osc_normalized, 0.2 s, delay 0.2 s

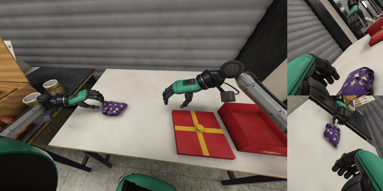R 447 -28 947, 0 12 -99, 3 99 12, 54, tips 15 12 124, 21 81 125, 4 81 125, -12 82 122, -27 84 109. L 410 362 883, 35 -56 -75, -41 63 -66, 36, tips 15 -21 125, 21 -72 125, 4 -72 125, -12 -71 122, -28 -73 109. Base. Head 15 37. Camera 145 22 1282, 68 21 -71, 26 -97 -4

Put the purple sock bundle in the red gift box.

[-0.020, 0.276, -0.019, 0.000, 0.000, 0.000, -0.13, 0.000, 0.000, 0.000, 0.000, 0.000, 0.000, 0.000, 0.000, 0.000, 0.000, 0.000, 0.000, 0.000, 0.000, 0.000, -0.017, 0.037, 0.103, 0.079, 0.073, 0.091, 0.29, 0.000, 0.000, 0.000, 0.000, 0.000, 0.000, 0.000, 0.000, 0.000, 0.000, 0.000, 0.000, 0.000, 0.000, 0.000, 0.000, 0.000, 0.000, 0.000, 0.000]
